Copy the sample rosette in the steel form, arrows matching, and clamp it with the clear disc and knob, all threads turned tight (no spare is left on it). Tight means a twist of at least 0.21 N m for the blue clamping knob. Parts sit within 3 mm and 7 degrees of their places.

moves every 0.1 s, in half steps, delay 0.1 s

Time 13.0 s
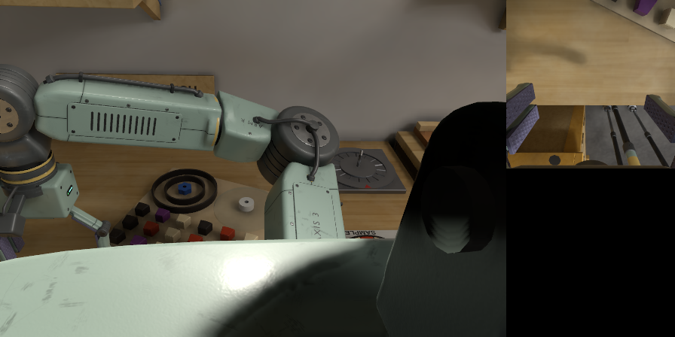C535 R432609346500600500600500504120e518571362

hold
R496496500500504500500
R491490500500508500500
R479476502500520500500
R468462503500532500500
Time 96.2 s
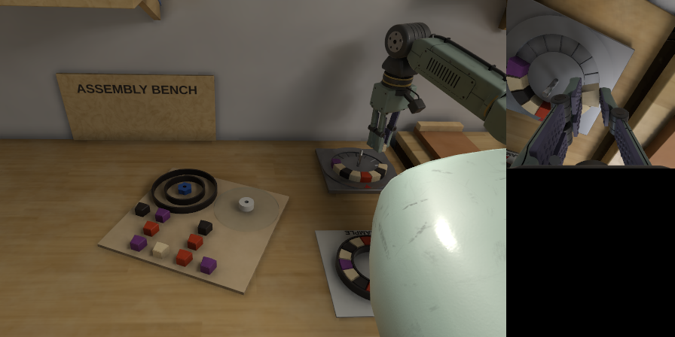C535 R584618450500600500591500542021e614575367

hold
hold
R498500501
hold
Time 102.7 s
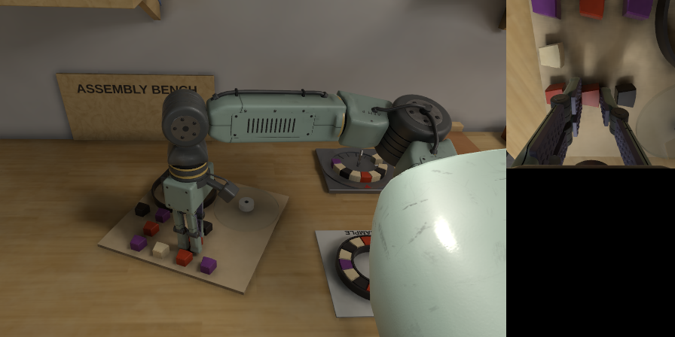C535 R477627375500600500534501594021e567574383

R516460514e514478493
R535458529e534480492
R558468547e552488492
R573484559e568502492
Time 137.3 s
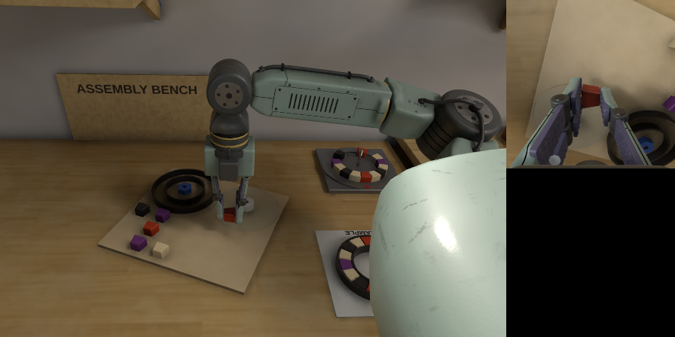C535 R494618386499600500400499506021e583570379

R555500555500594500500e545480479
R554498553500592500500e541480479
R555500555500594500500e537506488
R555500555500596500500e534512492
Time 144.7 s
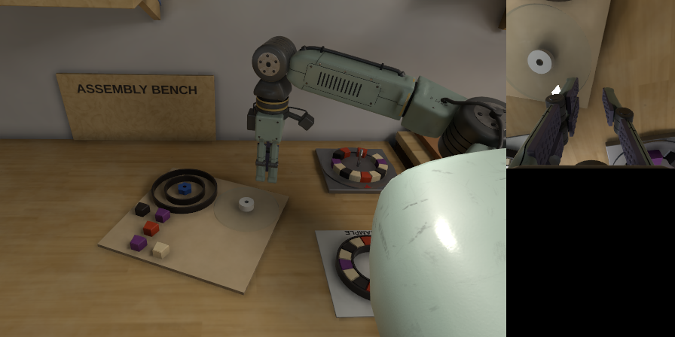C535 R511618417500600500508500600029e590572378

R432500450500406500500e455514516
R432500450498404501500e454514515
R429500449498402501500e446512514
R433500451500406500500e447512511
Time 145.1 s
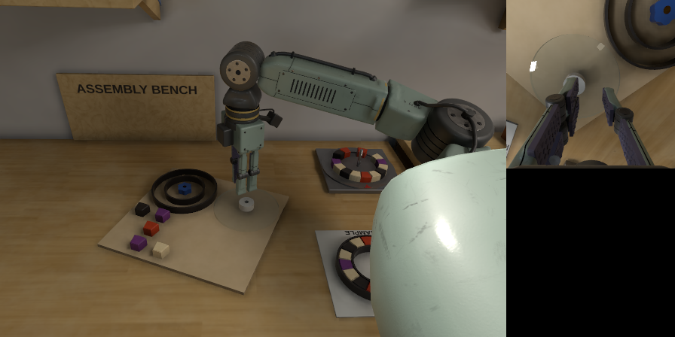C535 R495618406500600500437500578029e578575382

R430500450501406502500e445512510
R432500450501406502500e439510508
R432500450500406500500e440510506
R432500450500404500500e437510503
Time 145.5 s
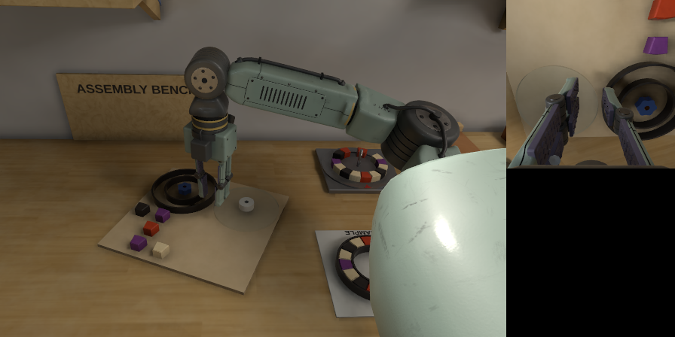C535 R482618397500600500404500529029e569577383

R430500450498404501500e437488496
R433500451498406501500e440484492
R433500451501406502500e436494492
R432502450501406502500e434510493
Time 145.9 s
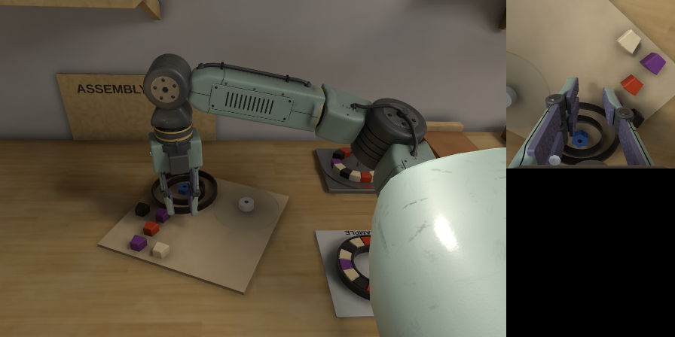C535 R468618387500600500407500463029e556576383

R435502452500410500500e435512491
R445504458500422500500e444510491
R453508465500436500500e453510491
R471512479499458503500e473510496
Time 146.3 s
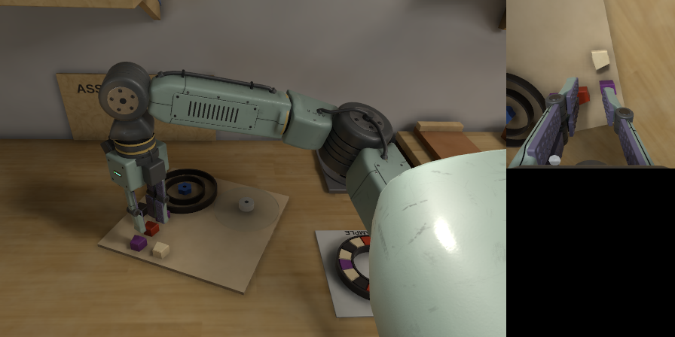C535 R455619377500600500446500416029e543577381

R486514489499476503500
R496510497
R497504499500498500500
hold
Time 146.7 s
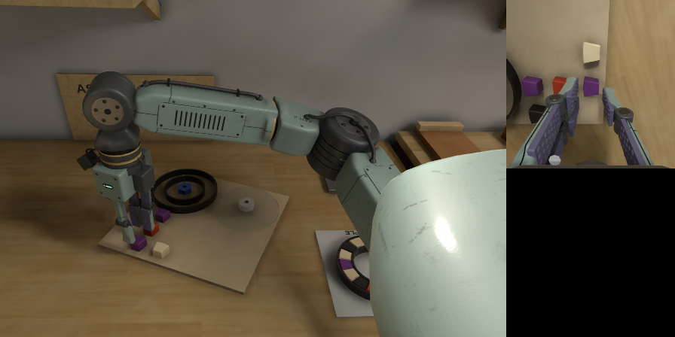C535 R451621374500600500465500406029e539579381

R500500500
hold
R502506499
R500512500
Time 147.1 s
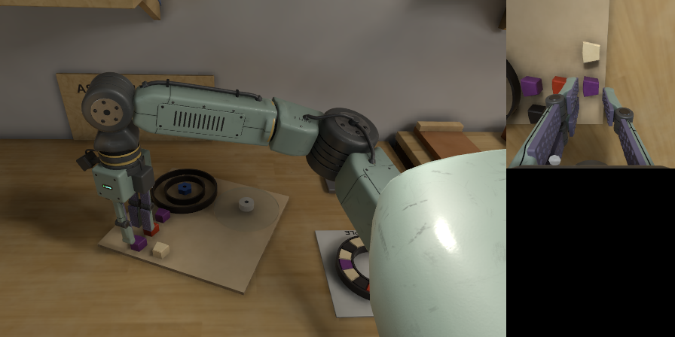C535 R451621374500600500465500406029e539579381

R500522500500502500500
R500528500
R500526500
R500518500
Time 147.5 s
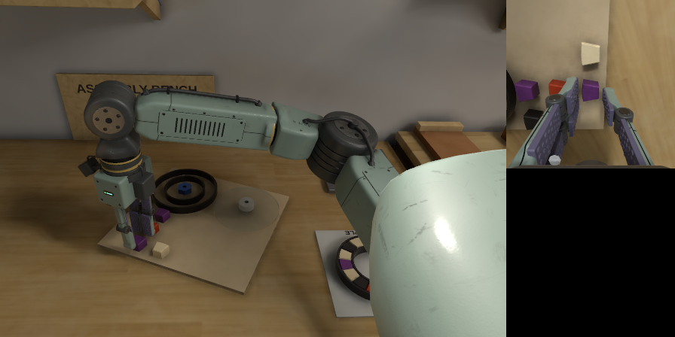C535 R451625374500600500464500407029e539582381

R500508500
hold
hold
R500500500500500500489
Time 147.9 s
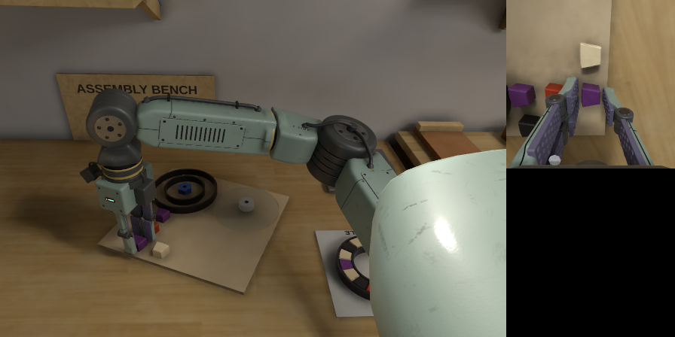C535 R451627374500600500464500407029e539583382

hold
hold
hold
R500498500500500500495
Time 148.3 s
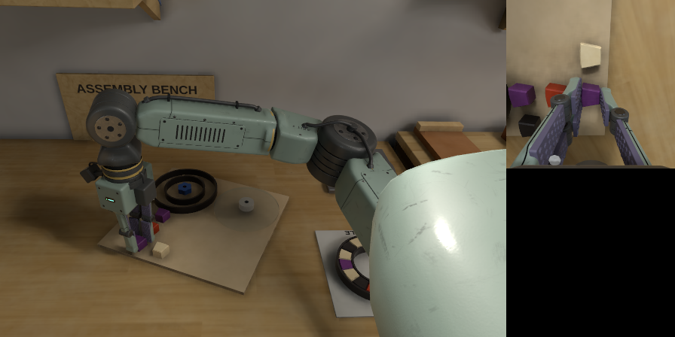C535 R451627374500600500464500407022e539583382

R500486500
R503474501500504500500
R513462509500522500500e513474498
R528460519500544500500e525468501
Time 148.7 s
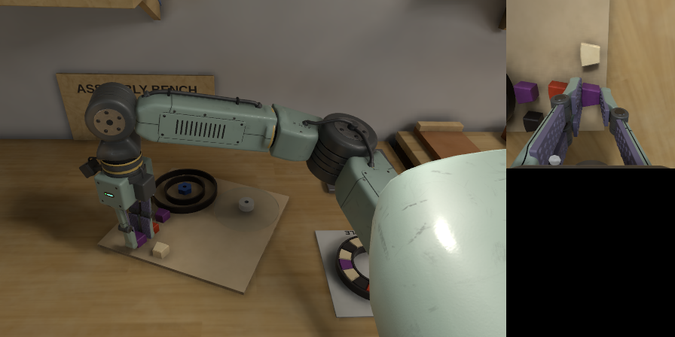C535 R451624374500600500462500407021e539582381

R544468534500570500500e543474505
R558484543500586500500e558482509
R564494546499592498500e564486508
R567498547499594498500e565486505
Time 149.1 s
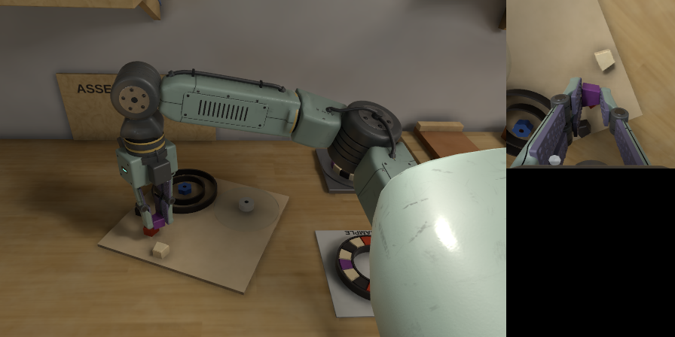C535 R461619381499600500422499438021e548577382

R567498547499594498500e566488502
R569500548500596500500e570486500
R567500549500596500500e566486498
R566500545500592500500e558484495
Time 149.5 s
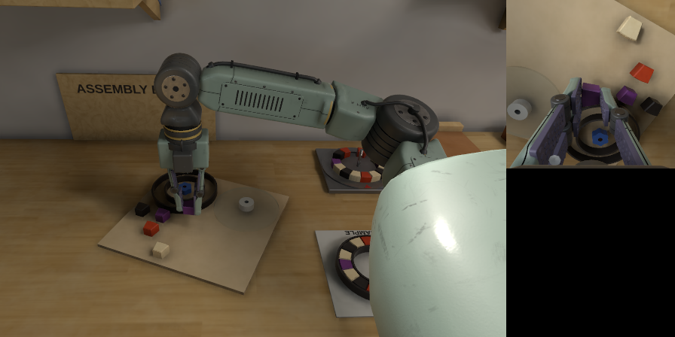C535 R475618391499600500400499500021e562574383

R567500547499594498500e559486492
R567498547499594498500e555484490
R567498547499594498500e554484488
R567500549502596499500e553480484
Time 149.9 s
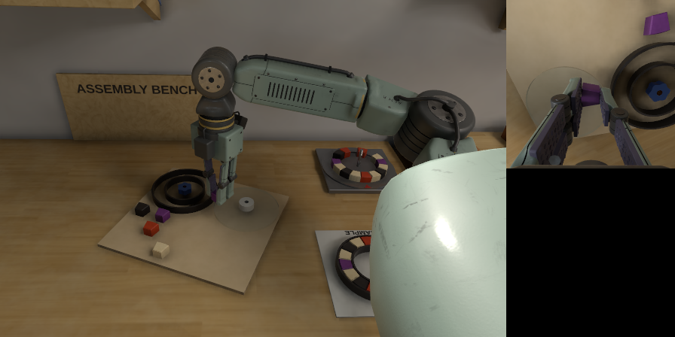C535 R490618402500600500427500568021e577570381

R567500547502594499500e550482484
R565500548500594500500e545484484
R565498548500594500500e543484483
R567500547499594498500e540484482
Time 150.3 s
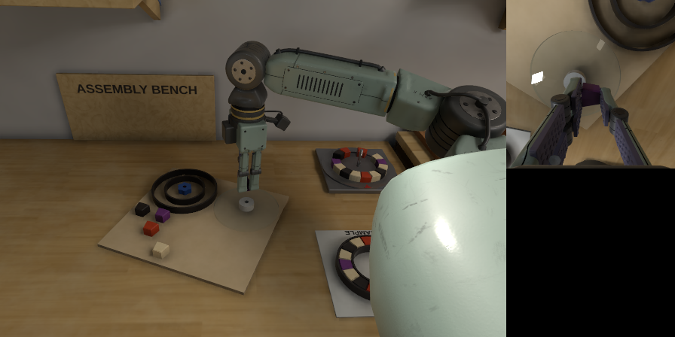C535 R502618410500600500478500598021e585568378

R567500547500594500500e537494485
R567500549500596500500e537512493
R564500546500592500500e532510493
R567500549501594497500e529496487
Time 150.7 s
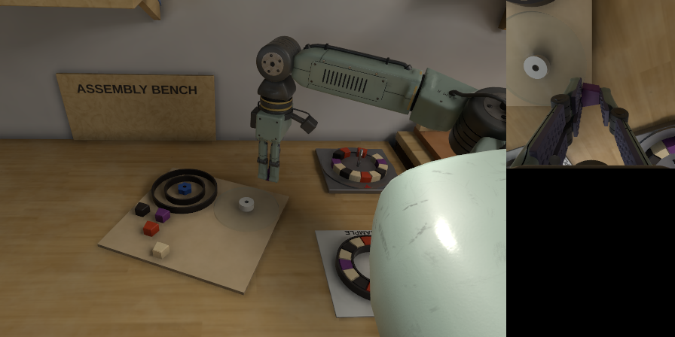C535 R517618421499600500551501586021e595567375

R567500547501594497500e527486482
R567498547500596500500e523488484
R567498549500596500500e523508493
R567498547500594500500e521518498
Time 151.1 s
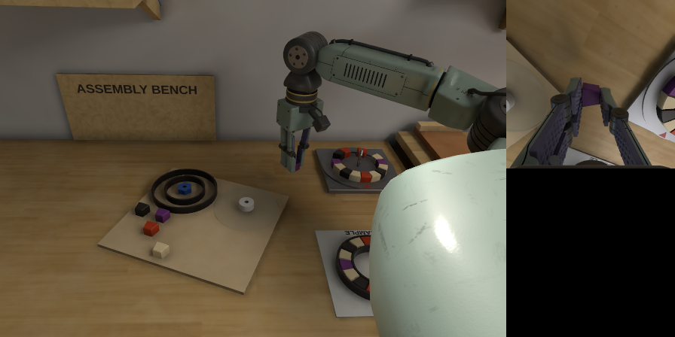C535 R530618430500600500590500543021e598565372

R566502545502594499500e518508495
R567500547502596499500e512494492
R565498548500594500500e505492493
R567498547500592500500e503494496
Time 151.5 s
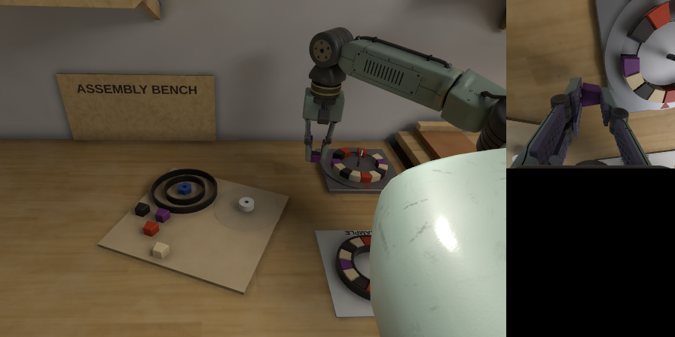C535 R543618439500600500598500478021e602567371

R567500549502594499500e501494497
R567500547502594499500e498496501
R567500547500596500500e495500503
R566502545500594500500e490502507
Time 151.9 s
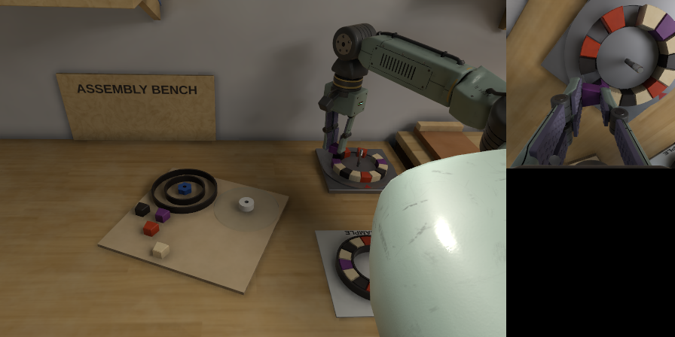C535 R557618449500600500563500422021e602566371

R560504543502584499500e488504508
R549506535501570497500e488506508
R532508524502548499500e493508508
R518512513502528499500e498506505
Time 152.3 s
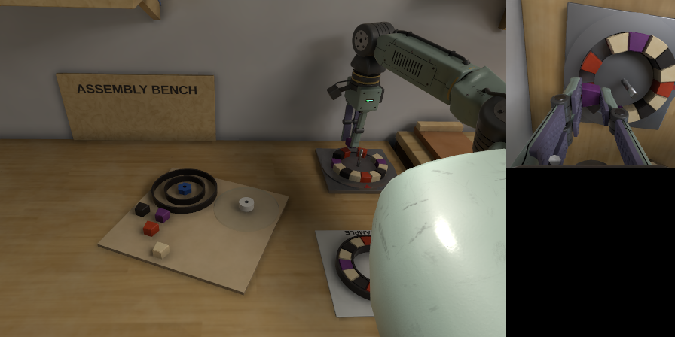C535 R568619457500600500512500401021e600567373

R510510506
hold
R500500500500500500500
hold
hold
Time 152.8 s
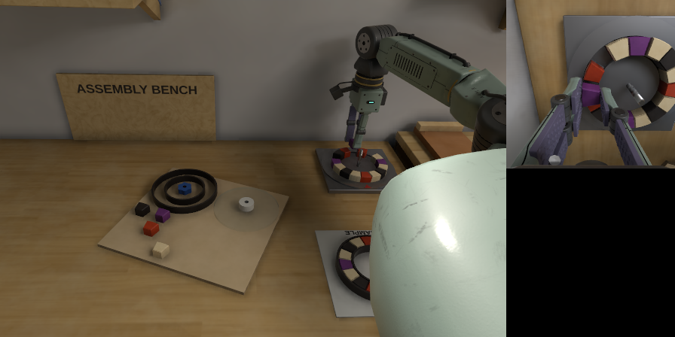C535 R570620458500600500503500400021e600568373

R498506501
R498512501
R497522499
R500528500
